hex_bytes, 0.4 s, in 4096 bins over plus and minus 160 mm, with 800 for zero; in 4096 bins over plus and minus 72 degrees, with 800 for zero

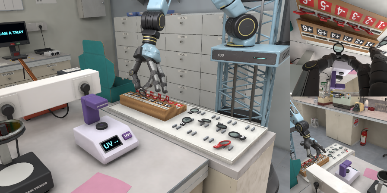R -32 299 940, -23 92 -32, 83 1 -56, 13, tips 0 -19 175, 30 99 175, 0 18 177, -30 99 175. Camera 430, -2 35 94, 100 5 0

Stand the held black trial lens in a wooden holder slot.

8AA5DC76E79C659927FF3800800800800800800800800800800800800
